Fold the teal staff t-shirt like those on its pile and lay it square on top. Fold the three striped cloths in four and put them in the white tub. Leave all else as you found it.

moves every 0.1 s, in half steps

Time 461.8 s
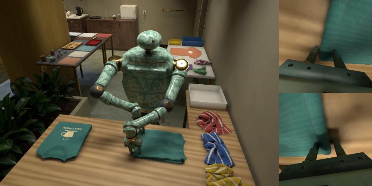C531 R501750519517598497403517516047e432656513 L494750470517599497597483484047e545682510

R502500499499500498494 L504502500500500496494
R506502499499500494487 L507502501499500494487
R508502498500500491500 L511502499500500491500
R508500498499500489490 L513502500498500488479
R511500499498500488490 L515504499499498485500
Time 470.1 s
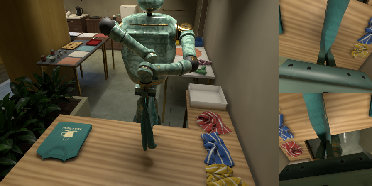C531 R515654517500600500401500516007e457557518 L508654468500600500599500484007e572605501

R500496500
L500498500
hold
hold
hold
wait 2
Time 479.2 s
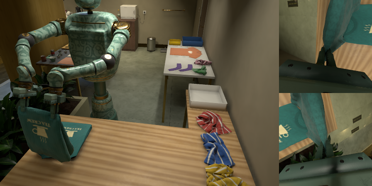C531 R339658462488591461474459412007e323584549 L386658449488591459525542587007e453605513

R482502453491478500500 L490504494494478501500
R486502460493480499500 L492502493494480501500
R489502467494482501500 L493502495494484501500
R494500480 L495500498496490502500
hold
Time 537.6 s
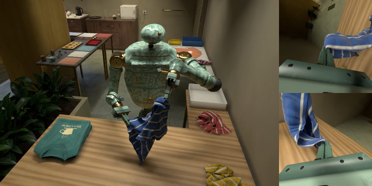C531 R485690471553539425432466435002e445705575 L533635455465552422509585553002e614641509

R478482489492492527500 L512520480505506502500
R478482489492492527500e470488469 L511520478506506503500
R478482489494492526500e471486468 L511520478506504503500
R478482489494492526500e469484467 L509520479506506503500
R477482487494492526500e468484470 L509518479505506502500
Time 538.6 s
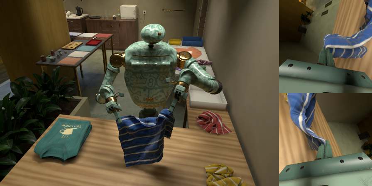C531 R472680464542553426469432434002e428696558 L538646443454558433510578561002e618648513

R473478483492492527500 L509518479505506502500
R470474482492492527500 L510518481505506502500
R469472480495492525500 L512518480506504503500
R467470477499500523500e483470459 L511520478506504503500
R464468474504510520500e492470455 L511518478505504504500
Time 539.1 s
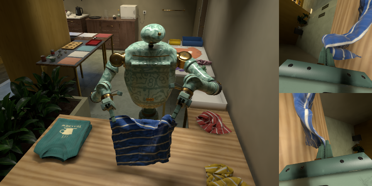C531 R464673458531559426489425435002e420688549 L541651437449560439511575565002e618650513

R460464472506518520500 L512518480505504504500
R456460469508520519500 L512518480505504502500
R454458465509522518500 L512520480505504502500
R452458462509522518500 L512518480506504503500
R452456462509520518500 L512518480506504503500
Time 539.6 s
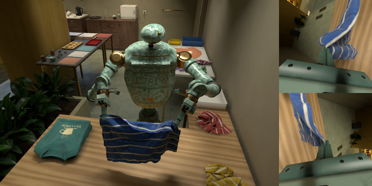C531 R452663448506568427489428431002e419676534 L544656431445562444511572569002e617651513

R454458465507518517500 L510516481504504503500
R474474480503512510500 L506508490
L504502498501500502500
hold
L501498502
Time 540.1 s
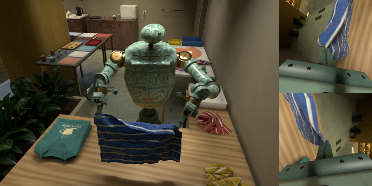C531 R447658445497570429488429430002e420669527 L545658429443562446511571569002e616652513

hold
hold
hold
hold
hold
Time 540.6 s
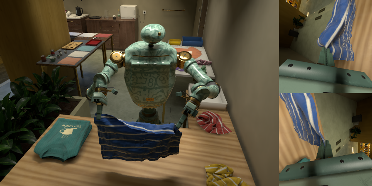C531 R447658445497570429488429430002e420669527 L545658429443562446511571569002e616652513

hold
hold
hold
hold
hold
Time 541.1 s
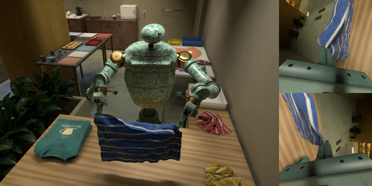C531 R447658445497570429488429430002e420669527 L545658429443562446511571569002e616652513

hold
hold
hold
hold
hold
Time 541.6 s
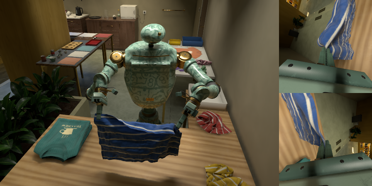C531 R447658445497570429488429430002e420669527 L545658429443562446511571569002e616652513

hold
hold
hold
hold
hold
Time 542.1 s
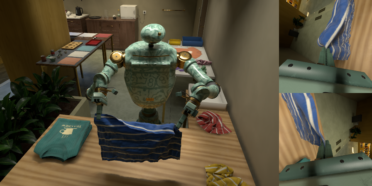C531 R447658445497570429488429430002e420669527 L545658429443562446511571569002e616652513

hold
hold
hold
hold
hold
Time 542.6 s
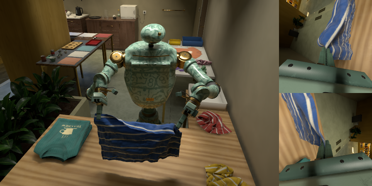C531 R447658445497570429488429430002e420669527 L545658429443562446511571569002e616652513

hold
hold
hold
hold
hold
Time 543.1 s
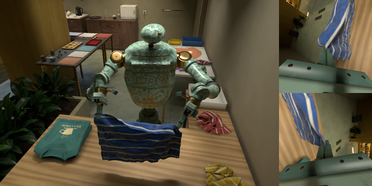C531 R447658445497570429488429430002e420669527 L545658429443562446511571569002e616652513

hold
hold
hold
R493516479501500502500 L498516479
R489532458502502504500 L495532457
R490540460500504504500 L496542459
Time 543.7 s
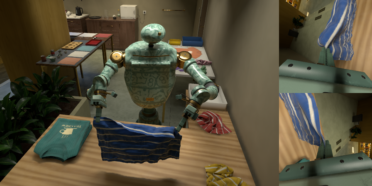C531 R446662440496571430488430430002e421670527 L545662424443562446511571570002e613653511

R492542477e510518506 L500542475
R498544501499502503500 L503544501
R503546519 L504546520
R505544531502500499500 L505544531502500499500
R506538537504500500500 L506538537506500499500
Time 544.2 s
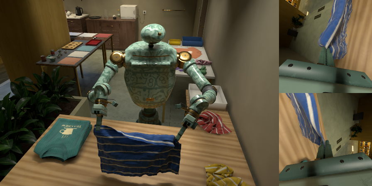C531 R445674441494571430488430430002e421676532 L546674424444562446511571570002e613659514

R507534544506500499500 L506532545508500498500
R507530551509500500500 L509530550508500498500
R509526554511500499500 L509526554509502500500
R509524554511500499500 L508526557511502499500
R509526554512500498500 L509526554512500498500
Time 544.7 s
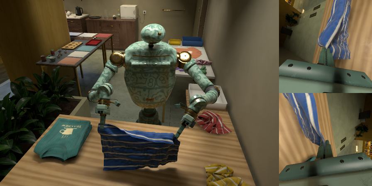C531 R448682454494576435487435425002e418680540 L548682438444567451512565575002e621663521

R508526553514500497500 L509526552514500497500
R508526553515500499500 L508526553514500497500
R508528553515500499500e495510521 L508526553514502497500
R509528552517500498500 L508528553515502499500
R509528552516500496500 L509526552515500499500
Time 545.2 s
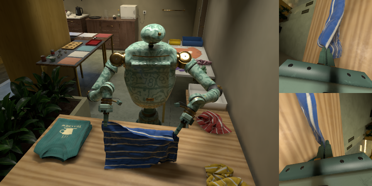C531 R450689468496584446486446417002e416683546 L550690452446574460514555583002e628664526

R509528552514500497500 L509526552514500497500
R508526553514498497500 L508528553514500497500
R508526553515498499500 L508528553515500499500
R508528553517500498500e488500520 L509526552517500498500
R509530552517500498500e491502521 L509528552516502496500
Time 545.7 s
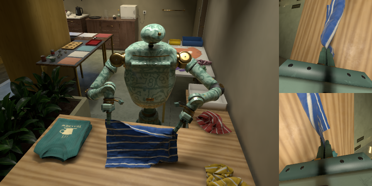C531 R452697482498590457485458411002e412683552 L552697466448580470514543589002e633664532

R509530550515500499500e488500520 L507528551514502497500
R507528551515500499500e484496522 L508530553515500499500
R508528553516500496500e484496522 L508528553517500498500
R509528552516500496500e487498523 L509528550516500496500
R509530550517500498500e489498522 L509530550514500497500
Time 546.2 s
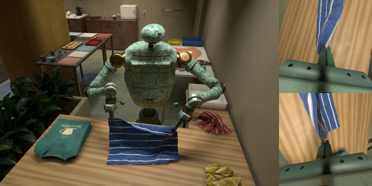C531 R455705496501596470484471406002e408683559 L555705479450585482516529594002e637664537

R509530550517500498500e491498521 L509530550515500499500
R509530550515500499500 L509530550515500499500
R507532551514500497500 L507530551517500498500
R508528548514500497500 L508528548514500497500
R504516529511500499500 L504516529508502498500
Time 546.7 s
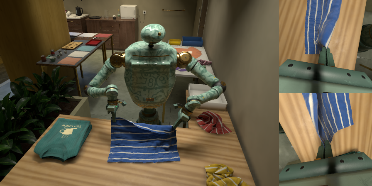C531 R457713509503599484484484403002e406683565 L557713493451587494516516598002e640664542

L501504511
R500500500 L500500500502500499500
hold
hold
hold
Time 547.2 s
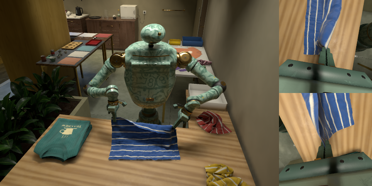C531 R457714510503599486484486402002e406682565 L557714494452588495516514598002e640664542

hold
hold
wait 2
R504476486494500501500 L501486488496500505500
R508452473486500503500e501490463 L500470475492502506500
R510444468484502504500e501484454 L499464469490502507500
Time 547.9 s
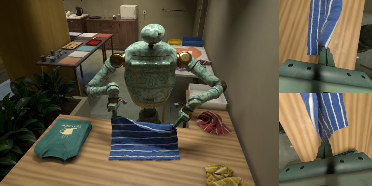C531 R458707506501598479484480403002e405681561 L557710490449586492517518597002e640663542

R513444468485502506500e499478448 L498466467489502508500
R514442470485500506500e496468446 L497468470489502508500
R514444472484500504500e490456444 L497468472490500507500
R514444472484500504500 L495468473491500509500
R516444471486500503500e498452445 L494470472491502509500
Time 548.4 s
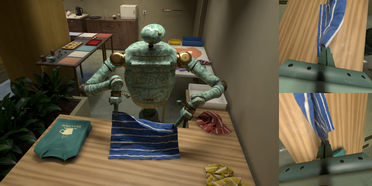C531 R462692498496594465485465408002e404672546 L556701482442581485516528595002e640662540

R520442474486500503500e500448445 L494470472489502508500
R519444476484500504500e501444447 L495472473490502507500
R519444476484500504500e505442450 L492472477494502510500
R520444478484500504500e506440452 L490474478499504514500
R524442476484500504500e511440453 L490474476501504515500
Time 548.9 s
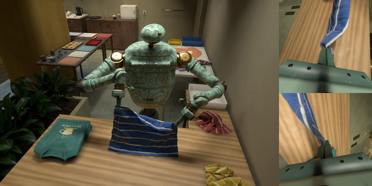C531 R467677491492587452486451414002e405656532 L554694475434574483515535593002e639662538

R526446477483500502500e513440457 L486474478503506514500
R527446479483500502500e515438460 L482474480502506512500
R528446480485500501500 L483476482501506515500
R530444480485500501500e524440464 L482476483501504515500
R531446481483500502500e528440467 L483480484502504512540
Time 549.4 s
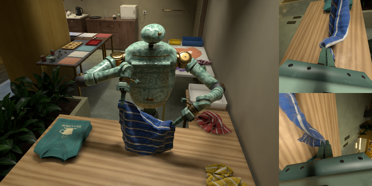C531 R475663485490579440487439422002e410640521 L549688470425565489515534593005e635663534

R531444481483500502500e525442471 L489488488502502508540
R534444482483498502500e527436474 L502496495500500504527
R534444482485498501500 L529504498507496510500
R533444485485500501500 L555508498516492517500
R533444485483500502500e533440485 L564512497519488519500
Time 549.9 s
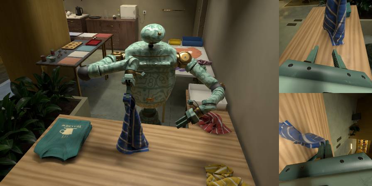C531 R483648480489569429488428432002e418624514 L556688468418557491509528596046e635664535

R531444486483500502500e531436490 L559516500519488519504
R530442488483500502500e532442492 L549520503519490519500
R528442489483500502500e536454492 L541520505518490522500
R528442489481500503500e530448497 L536524508515488524500
R528440489481500503500e529442503 L533528512510488524500
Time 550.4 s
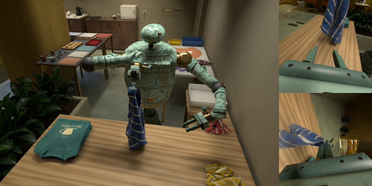C531 R491633476486556419491417444002e426608512 L568694469409541490494513599050e639667543

R528440492481500503500 L531532515510488524500
R528440492481500503500 L526536520511488526500
R528440492481500503500 L519540524510488527500e485546544
R526442493483500502500e526454511 L515540524509488525500e476556544
R514464497489498501500e513466511 L508526516506492515500e483536527
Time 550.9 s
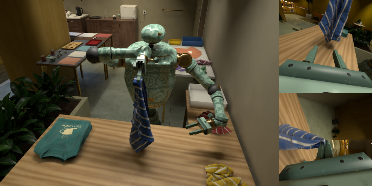C531 R498617474485543411493410458002e435595514 L575704474404521482482501598050e637677554

L504510507e492512511
hold
hold
hold
R501498502
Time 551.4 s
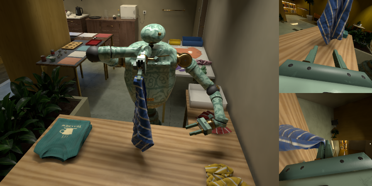C531 R498617474486542411493409458002e435594514 L575705474404520482481500598050e636678555

L500496500
hold
hold
hold
hold
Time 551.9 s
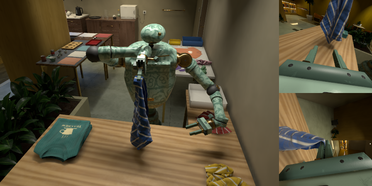C531 R498617474486542411493409458002e435594514 L575704474404520482481500598050e636678555

hold
hold
hold
hold
hold
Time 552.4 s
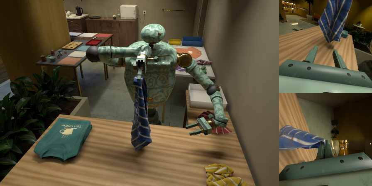C531 R498617474486542411493409458002e435594514 L575704474404520482481500598050e636678555

hold
hold
hold
hold
hold
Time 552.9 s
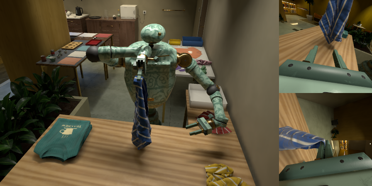C531 R498617474486542411493409458002e435594514 L575704474404520482481500598050e636678555

hold
hold
hold
hold
hold
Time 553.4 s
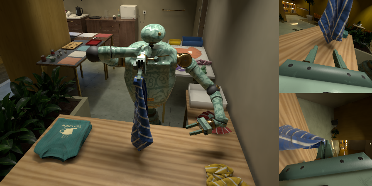C531 R498617474486542411493409458002e435594514 L575704474404520482481500598050e636678555

hold
hold
hold
hold
hold
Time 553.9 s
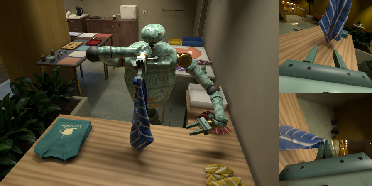C531 R498617474486542411493409458002e435594514 L575704474404520482481500598050e636678555

hold
hold
hold
hold
hold
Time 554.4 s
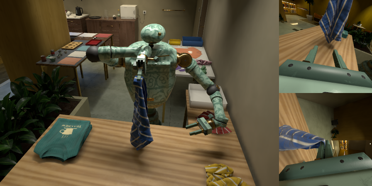C531 R498617474486542411493409458002e435594514 L575704474404520482481500598050e636678555

hold
hold
hold
hold
hold
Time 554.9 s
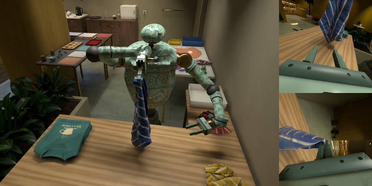C531 R498617474486542411493409458002e435594514 L575704474404520482481500598050e636678555

hold
hold
hold
hold
hold
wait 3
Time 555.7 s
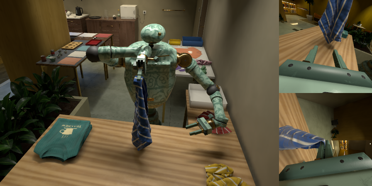C531 R498617474486542411493409458002e435594514 L575704474404520482481500598050e636678555

hold
hold
hold
hold
hold
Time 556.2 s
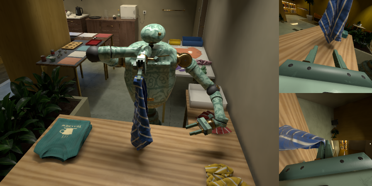C531 R498617474486542411493409458002e435594514 L575704474404520482481500598050e636678555

hold
hold
hold
hold
hold
L475506525499492503500e492526540
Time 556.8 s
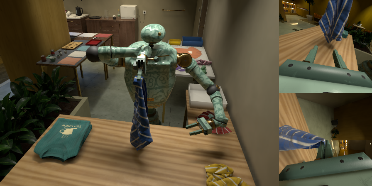C531 R498617474486542411493409458002e435594514 L575704474404520482481500598050e636678555

L449514548498482505500e490540578
L441516559498476508500
L441516559496476509500
L441518559496476509500
L443516555498478508500
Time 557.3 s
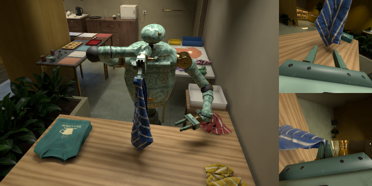C531 R498617474486542411493409458002e435594514 L560709489408514462462501593050e632688577

L443516555498478508500
L445516554497478506500
L467508536497486504500
L490502512
hold
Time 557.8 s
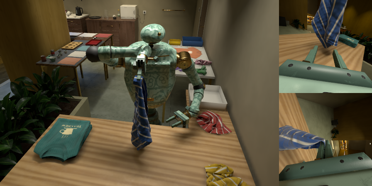C531 R498617474486542411493409458002e435594514 L550712499414509449449501586050e623692593

hold
hold
hold
L498500501
L498502501
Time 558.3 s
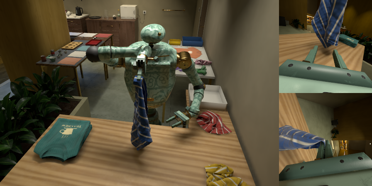C531 R498617474486542411493409458002e435594514 L550712499414509449449501586050e623692593

hold
hold
hold
hold
hold
R501498502499504494500
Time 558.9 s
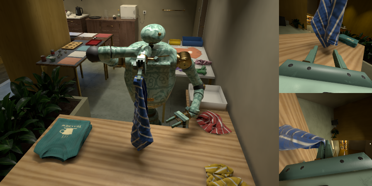C531 R498617474486542411493409458002e435594514 L549712499414509449449501586050e623692593

R501498502498508488500
R500498500498510483500
R500498500497510481500
R498500501495512478500
R498500501494512476500
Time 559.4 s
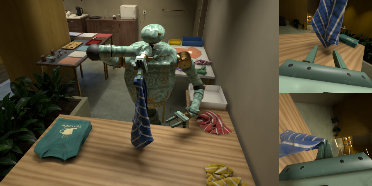C531 R498617474484542411475411462002e436591515 L549712499414509449449501586050e623692593

R501498502496512475500
R501498502496514475500
R500500500497516472500
R500500500496516471500e503494501
R498498501494514472500
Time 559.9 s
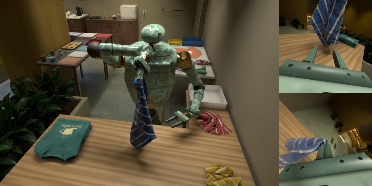C531 R499617474483543411449419471002e436589517 L550712499414509449449501586050e623692593

R498500501493516470500
R501500502495516469500
R501498502495516469500
R500498500493516470500
R500500500495516469500
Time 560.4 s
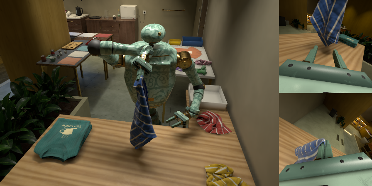C531 R498617474481542411425436485002e437585518 L549712499414509449449501586050e623692593

R501500502495516469500
R499498503493516470500
R499498503493516470500e505494504
R500498500494516472500
R500500500495516473500
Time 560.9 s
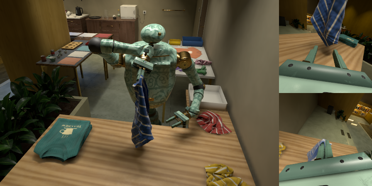C531 R499617474479543412409459502002e438583520 L549712499414509449449501586050e623692593

R500500500493514474500
R501500502493514474500
R499498503494512476500
R498498501495510478500
R500500500496510480500
